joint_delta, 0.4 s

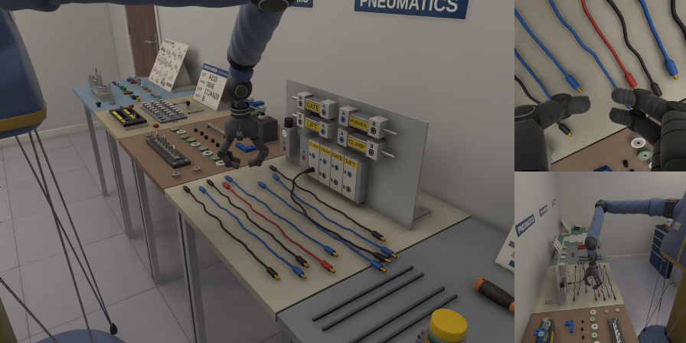R joints 90 38 -119 107 -58 -10 18, 694 -189 78, 5 6 -100, -75 66 0, 26, tips 0 -25 158, 15 24 160, -15 24 160. Torso joints 874. Base. Camera 41 -1212 639, 51 74 -43, 82 -58 -3

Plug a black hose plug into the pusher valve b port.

R496453486527506490392499t500500500i500501500m500500500 T502
